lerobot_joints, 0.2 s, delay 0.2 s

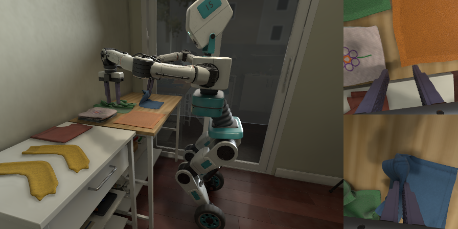R joints 111 41 -109 100 -87 75 -33, 529 -194 860, 23 0 -97, -97 -2 -23, 8. L joints 99 36 -89 70 95 -99 -55, 564 259 889, -1 0 -100, -100 -1 1, 50. Torso joints 238. Base. Camera 4 1094 1163, 23 -91 -34, -97 -25 3
{"right_j1.pos": 110.8, "right_j2.pos": 40.6, "right_j3.pos": -109.0, "right_j4.pos": 99.7, "right_j5.pos": -86.8, "right_j6.pos": 75.2, "right_j7.pos": -33.3, "right_grip.pos": 6, "left_j1.pos": 98.7, "left_j2.pos": 36.0, "left_j3.pos": -88.8, "left_j4.pos": 69.5, "left_j5.pos": 94.7, "left_j6.pos": -98.9, "left_j7.pos": -55.3, "left_grip.pos": 39, "t1.pos": 238.3, "forward.pos": 0.0, "left.pos": 0.0, "turn_left.pos": 0.0}

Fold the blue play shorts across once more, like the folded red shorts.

{"right_j1.pos": 111.4, "right_j2.pos": 45.4, "right_j3.pos": -112.6, "right_j4.pos": 112.8, "right_j5.pos": -96.1, "right_j6.pos": 70.2, "right_j7.pos": -23.0, "right_grip.pos": 6, "left_j1.pos": 98.7, "left_j2.pos": 36.0, "left_j3.pos": -88.9, "left_j4.pos": 69.6, "left_j5.pos": 94.6, "left_j6.pos": -98.8, "left_j7.pos": -55.3, "left_grip.pos": 39, "t1.pos": 239.0, "forward.pos": 0.0, "left.pos": 0.0, "turn_left.pos": 0.0}
